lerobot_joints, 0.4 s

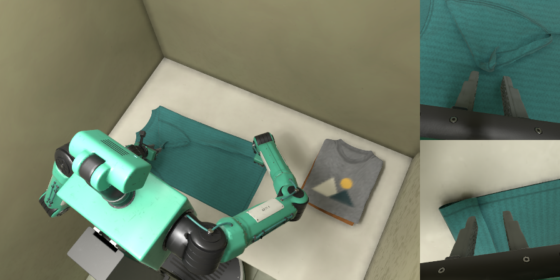R joints 52 17 -92 62 -118 62 -43, 592 -103 77, 1 1 -100, -100 -10 -1, 36. L joints -31 24 -4 104 5 -38 25, 363 375 71, 57 6 -82, 11 -99 0, 32. Torso joints 923. Base. Camera 6 -495 1792, 28 35 -89, 58 -80 -13
{"right_j1.pos": 52.0, "right_j2.pos": 17.4, "right_j3.pos": -91.7, "right_j4.pos": 61.9, "right_j5.pos": -118.5, "right_j6.pos": 62.1, "right_j7.pos": -43.5, "right_grip.pos": 33, "left_j1.pos": -30.6, "left_j2.pos": 24.2, "left_j3.pos": -3.8, "left_j4.pos": 104.2, "left_j5.pos": 4.7, "left_j6.pos": -37.9, "left_j7.pos": 25.2, "left_grip.pos": 29, "t1.pos": 923.4, "forward.pos": 0.0, "left.pos": 0.0, "turn_left.pos": 0.0}

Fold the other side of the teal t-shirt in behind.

{"right_j1.pos": 50.3, "right_j2.pos": 20.8, "right_j3.pos": -91.3, "right_j4.pos": 69.6, "right_j5.pos": -122.0, "right_j6.pos": 63.5, "right_j7.pos": -38.9, "right_grip.pos": 33, "left_j1.pos": -27.0, "left_j2.pos": 23.0, "left_j3.pos": -3.7, "left_j4.pos": 104.1, "left_j5.pos": 6.6, "left_j6.pos": -45.4, "left_j7.pos": 26.8, "left_grip.pos": 67, "t1.pos": 924.0, "forward.pos": 0.0, "left.pos": 0.0, "turn_left.pos": 0.0}
